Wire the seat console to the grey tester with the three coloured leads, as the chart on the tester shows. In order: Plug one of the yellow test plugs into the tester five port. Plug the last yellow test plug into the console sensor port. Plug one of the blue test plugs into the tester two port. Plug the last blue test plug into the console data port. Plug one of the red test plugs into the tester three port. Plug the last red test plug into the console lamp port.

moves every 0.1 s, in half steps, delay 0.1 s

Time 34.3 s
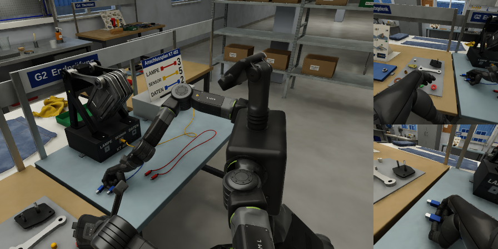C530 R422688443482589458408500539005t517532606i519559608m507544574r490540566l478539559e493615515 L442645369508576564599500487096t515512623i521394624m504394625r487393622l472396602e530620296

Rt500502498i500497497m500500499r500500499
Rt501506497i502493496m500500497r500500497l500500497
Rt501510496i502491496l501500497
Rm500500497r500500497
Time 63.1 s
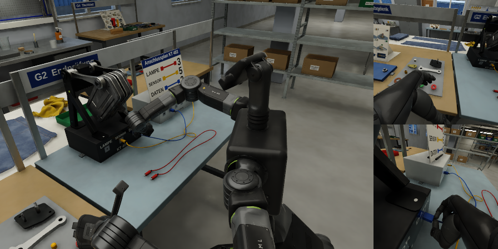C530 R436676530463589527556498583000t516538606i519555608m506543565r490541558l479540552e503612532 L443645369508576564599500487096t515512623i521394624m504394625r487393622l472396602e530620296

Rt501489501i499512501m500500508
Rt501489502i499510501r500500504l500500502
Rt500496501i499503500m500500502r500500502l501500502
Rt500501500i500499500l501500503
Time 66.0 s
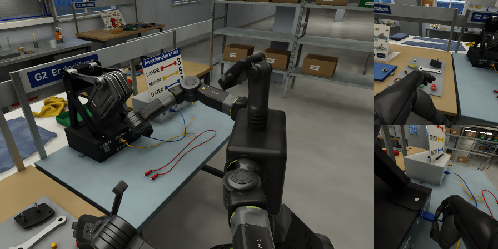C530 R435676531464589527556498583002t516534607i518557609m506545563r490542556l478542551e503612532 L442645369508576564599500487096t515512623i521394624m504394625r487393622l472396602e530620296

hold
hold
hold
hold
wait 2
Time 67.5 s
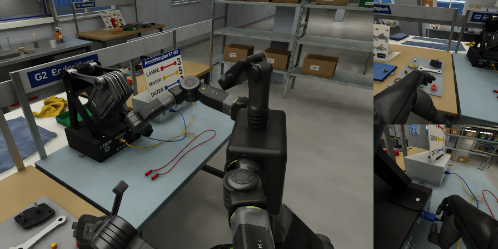C530 R435676531463589527556498583014t517527608i517567608m507543575r490541563l479540557e503612532 L442645369508576564599500487096t515512623i521394624m504394625r487393622l472396602e530620296

Rt500502499
R506496500500498500500l500500501
R523478488500492500500
R542460473500484502500l500499501
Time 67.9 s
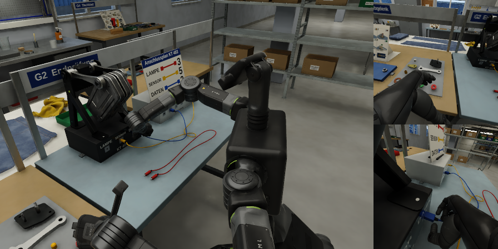C530 R436675530463589527555498584012t517528607i518566608m506544576r490540566l478540559e504612533 L442645369508576564599500487096t515512623i521394624m504394625r487393622l472396602e530620296

R557454460500468506500m500500499
R559464454499454510500
R562476446499446514500
R562484438499444516500t500499500i500501500l501500500
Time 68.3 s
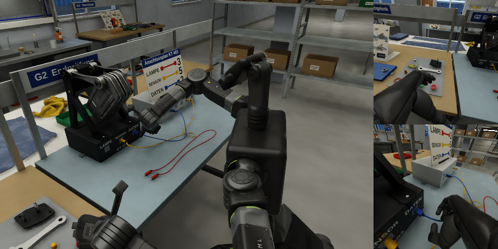C530 R446668521452586515531500595011t517529607i518565608m506544575r490540566l478539560e513605542 L442645369508576564599500487096t515512623i521394624m504394625r487393622l472396602e530620296

R563490428499444516500
R564496418499444514500t500499500
R560500412497444512500e517492509
R552506405497444508500
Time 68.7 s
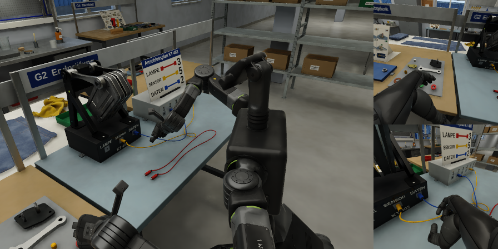C530 R458667505442581495494502600013t517528606i518566608m506544575r490540566l479539560e519603547 L442645369508576564599500487096t515512623i521394624m504394625r487393622l472396602e530620296

R533512400498442506500
R511516393498440502500
R497522394500442500500
R497526400502442498500e468508472
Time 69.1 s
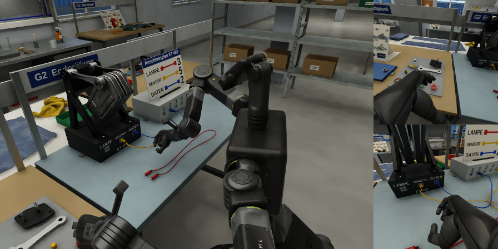C530 R461670483446580473457502590013t517528606i518567608m506544575r490540566l479539560e515604544 L442645369508576564599500487096t515512623i521394624m504394625r487393622l472396602e530620296

R502534412502442498500e477512482
R505538428502442500500e489516491
R507538452500450502500
R508530476500462504500
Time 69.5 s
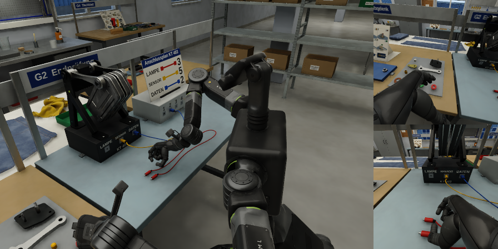C530 R462676468460580456427500568013t517528606i518567608m506544575r490540566l479539560e512606541 L442644369508576564599500487096t515512623i521394624m504394625r487393622l472396602e530620296

R506522494500478502500
R502510500500488500500
hold
hold
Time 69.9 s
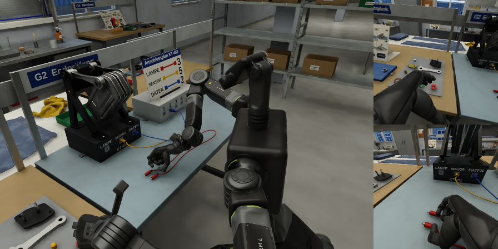C530 R463680466464580452420500560013t517528606i518567608m506544575r490540566l479539560e514608543 L442645369508576564599500487096t515512623i521394624m504394625r487393622l472396602e530620296

hold
hold
R512472503
R522452503498502502500
R530474504
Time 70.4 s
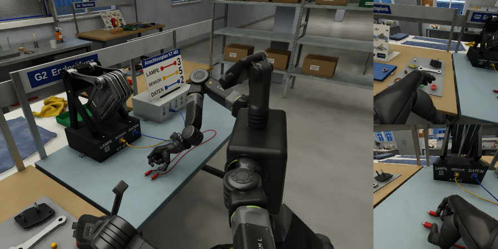C530 R465675467464580452420500560013t517528606i518567608m506544575r490540566l479539560e515606544 L442645369508576564599500487096t515512623i521394624m504394625r487393622l472396602e530620296

R530520506500502500500e496516500
R502538502
R470524498
R466506496
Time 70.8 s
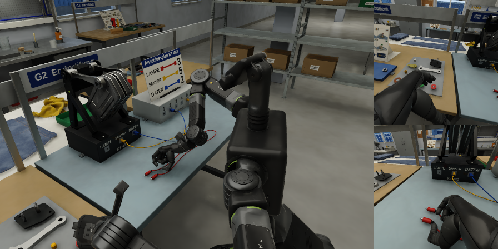C530 R466679467463580452421500561013t517528606i518567608m506544575r490540566l479539560e514609544 L443645369508576564599500487096t515512623i521394624m504394625r487393622l472396602e530620296

R484502499
hold
hold
R500498502
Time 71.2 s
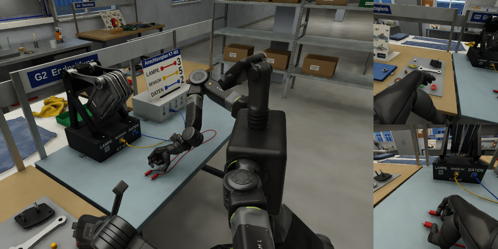C530 R464680466463580452421500561013t517528606i518567608m506544575r490540566l479539560e513609543 L442645369508576564599500487096t515512623i521394624m504394625r487393622l472396602e530620296

R500506498502500498500
R499518492508500495500
R501530488513500491500
R499534486515500489500
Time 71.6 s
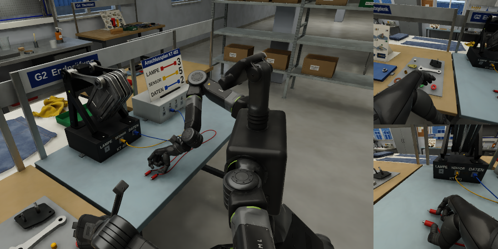C530 R463683465466583456421500561013t517528606i518567608m506544575r490540566l479539560e510609540 L442645369508576564599500487096t515512623i521394624m504394625r487393622l472396602e530620296

R497530484511500491500
R489518479506500494500
R487512481
R485512487
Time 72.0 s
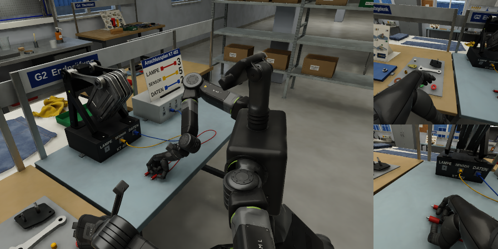C530 R462686462469587461421499561012t517528606i518565607m506544574r490540566l479539560e505610534 L443644369508576564599500487096t515512623i521394624m504394625r487393622l472396602e530620296

R488514493t500505500i500497501
R492514499i500497501e494500494
Ri500496501e498504498
Rt500502500i500495500
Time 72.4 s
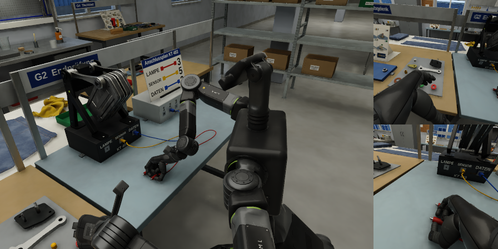C530 R461688461469587461421499561006t517532607i518562608m506544572r490540566l479539560e504610533 L442645369508576564599500487096t515512623i521394624m504394625r487393622l472396602e530620296

Rt500497500i500495500
Ri500495500
Ri500495500m500500502
Ri501495500
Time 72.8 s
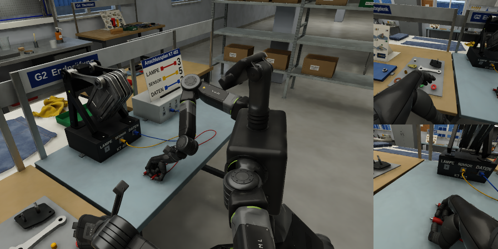C530 R461688461470587461421500561006t517529607i518557608m506543572r490540566l479539560e504610533 L443645369508576564599500487096t515512623i521394624m504394625r487393622l472396602e530620296

Rt501503499i501498498
R502504500t501508497i501495496m500500499r500501498l500500498
Rt501512495i501492494m500500497r500500497
Ri502491495l501500497
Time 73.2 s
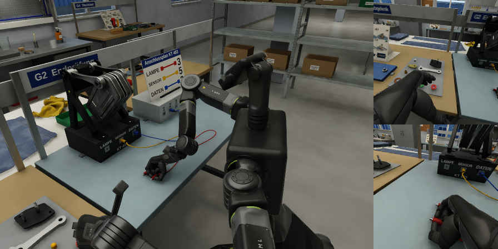C530 R461688461470587461421500561003t518532606i519556607m506544570r490540564l479539558e504610533 L442645369508576564599500487096t515512623i521394624m504394625r487393622l472396602e530620296

Rm500500497r500500497
Rm500500497r500500497l501501497
Rt500509495m500500497r500500497
Rt500507497i498491495l500500499
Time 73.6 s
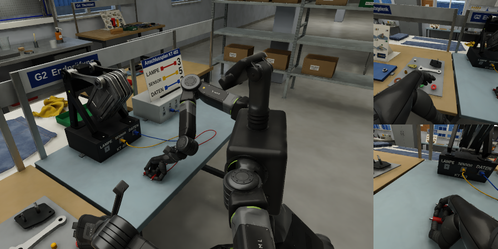C530 R461688461470587461421500561002t518533606i522557608m506544566r491540561l479540555e504611533 L443645369508576564599500487096t515512623i521394624m504394625r487393622l472396602e530620296

R500500502t500502499i499497499m500500501r500500501l500499501
R500500502t500499500i501500500m500500502
Rt500498500i502501500
Rt500497501i501502500
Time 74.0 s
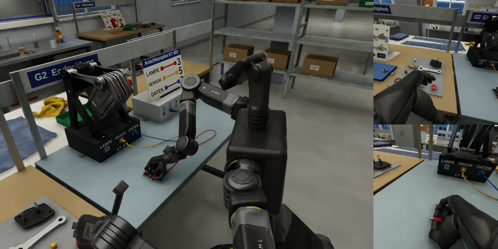C530 R461688461470587461421500561003t518532606i521557608m506544568r491540562l479539556e504611533 L443645369508576564599500487096t515512623i521394624m504394625r487393622l472396602e530620296

Rt500497501i500503500
R502494504498500502500t500494500i500508500m500500501r500500501l500500501
R511474513494498506500t499494501i498508500m500500504r500500502l500500502
R520454525487496509500t499497499i497506499m500500505
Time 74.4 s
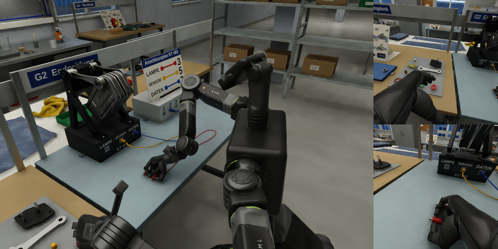C530 R461687461469586459421500561013t518526607i521565608m506543569r491540563l479539557e505610534 L442645369508576564599500487096t515512623i521394624m504394625r487393622l472396602e530620296

R531454538485496511500t499501499m500500504r500500502l500500502
R535466544487496509500i498500500m500500503r499500502e562490560
R530484534492498505500
R515492517i499500500r500500502l500500501
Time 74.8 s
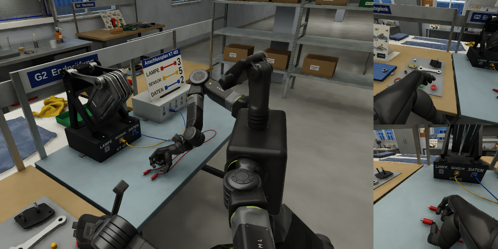C530 R467680468465580452419500559013t517527606i518567608m506543574r490540565l479539559e516608545 L443644369508576564599500487096t515512623i521394624m504394625r487393622l472396602e530620296

R506498506
hold
hold
hold
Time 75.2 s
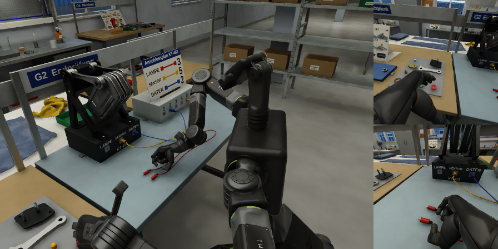C530 R468679468465580452419500559013t517527606i517567608m506543574r490540566l479539559e517608546 L442645369508576564599500487096t515512623i521394624m504394625r487393622l472396602e530620296

R496508498502498498500
R492516493506496496500
R489524489511494493500
R489526489511494493500
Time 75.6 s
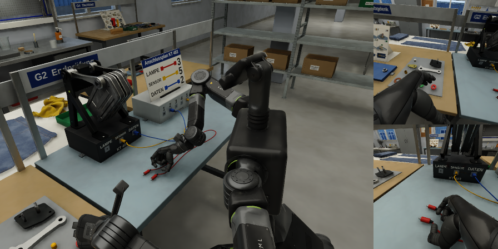C530 R466682467468583454418500557013t517527606i517567608m506543574r490540566l479539559e514609544 L443645369508576564599500487096t515512623i521394624m504394625r487393622l472396602e530620296

R489524489511496493500
R491522491509498493500
R487514485506498496500
R485508479
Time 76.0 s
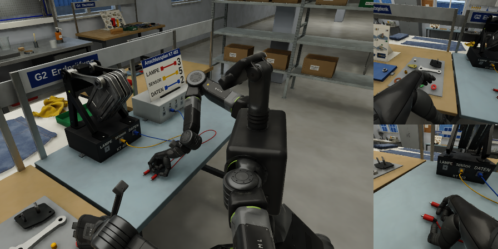C530 R464687465473586458417500555013t517527606i517567608m506543574r490540566l479539559e509609539 L442645369508576564599500487096t515512623i521394624m504394625r487393622l472396602e530620296

R487504481
R491506489t500502500i500497500
R494506498t500505500i500495500
hold
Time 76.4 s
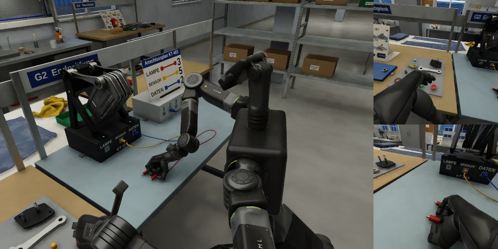C530 R462688462472587458416500555010t517529606i518564608m506543574r490540566l479539559e507610537 L442645369508576564599500487096t515512623i521394624m504394625r487393622l472396602e530620296

R500502502i501495500
Ri501495500
Rt500502500i500495500
Rt500502500i500495500
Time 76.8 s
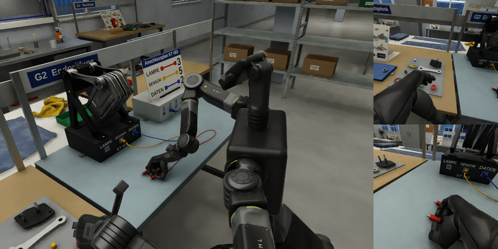C530 R462688462472587458416500555004t517532606i518559608m506543574r490540566l479539559e507610537 L443645369508576564599500487096t515512623i521394624m504394625r487393622l472396602e530620296

Rt500500499i500498499
Rt501505498i501494497m500500498r500501498l500501499
Rt501509496i502490495m500500497r500500497l501500497
Rt501511496i502490495m500500497l501501497
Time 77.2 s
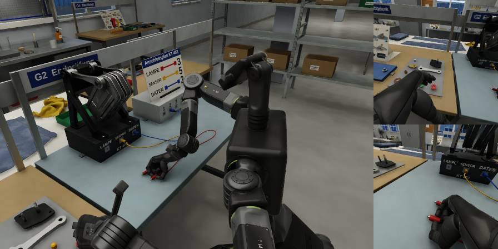C530 R462688462472587458416500555002t518533606i518557608m506543572r490540565l479539558e507610537 L442645369508576564599500487096t515512623i521394624m504394625r487393622l472396602e530620296

Ri502490495m500500497r500500497
Rm500500497r500500497l501500498
Rm500500497r500500497l500500498
Rt501510495m500500497r500500497l500500498
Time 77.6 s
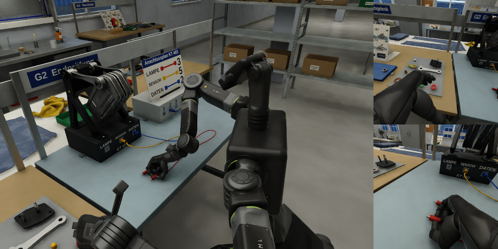C530 R462688462472587458416500555001t518534606i519557608m506543568r491540561l479539555e507610537 L442645369508576564599500487096t515512623i521394624m504394625r487393622l472396602e530620296

hold
R503484508498504500500i502489494m500500497r500500497l500501498
R509454521496510498500e521464513
R509432543492522499500t501508496i501491495m500500497r499501498l500501498e538454529
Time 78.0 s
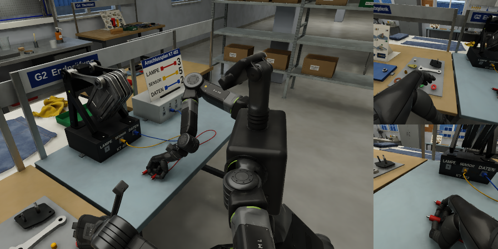C530 R463685464472586458418501557001t518534606i520557608m506543565r491540558l479540553e508608538 L442645369508576564599500487096t515512623i521394624m504394625r487393622l472396602e530620296

R508430565486538501500t501505498i500494497m500501498e549460539 Le500502500
R504446590482548501500l500501499e563480550
R493456610478552503500i502493496m500501499r500501499l500501499e578494565
R491466630480548503500i501494497e595506571
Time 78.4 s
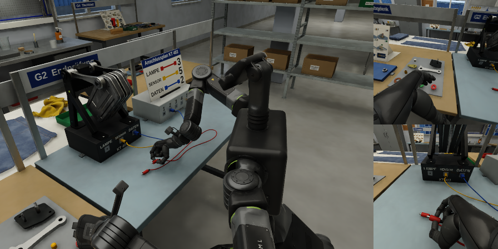C530 R463674479459581459437508577002t518534606i519557608m506544563r490541557l478542551e520603548 L442645369508576564599500487096t515512623i521394624m504394625r487393622l472396602e530620296

R499474640482544505500t500504498r500502499e613512576
R512482649484540503500e628514569
R526486652486538503500
R538488651488536501500
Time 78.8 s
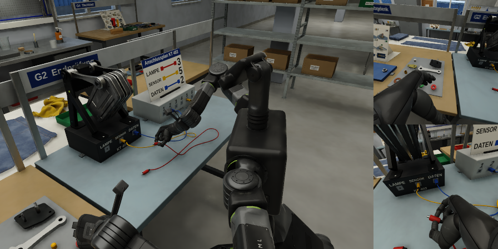C530 R464670507446576463460516590002t518534606i518557608m506545563r490543556l478542551e544606561 L442645369508576564599500487096t515512623i521394624m504394625r487393622l472396602e530621297

R552490646490534501500t500505498e655560543
R563494639492532499500e655562524
R571498631492530497500
R574500615492530497500
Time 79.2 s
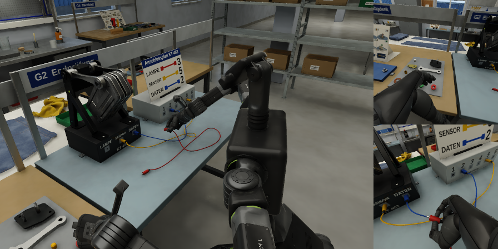C530 R475668534439573470480523595003t517534606i518557608m506545563r490543556l478542551e574617566 L443644369508576564599500487096t515512623i521394624m504394625r487393622l472396602e530620296

R577500601492530497500
R568502599492528495500
R549502612490528493500
R530506626491528491500e541524485
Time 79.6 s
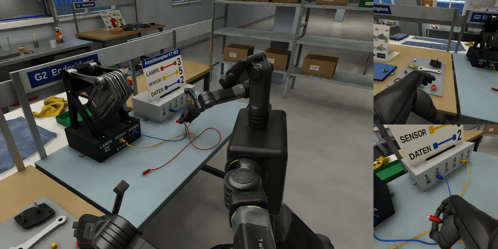C530 R488668554436573477499528596003t517534606i518557608m506545563r490543556l478542551e594626563 L443644369508576564599500487096t515512623i521394624m504394625r487393622l472396602e530620296

R521508634491530491500e521518491
R515510633491530491500
R513510633489532491500t501506497i501493496
R505514631489536491500t501505498i501494497
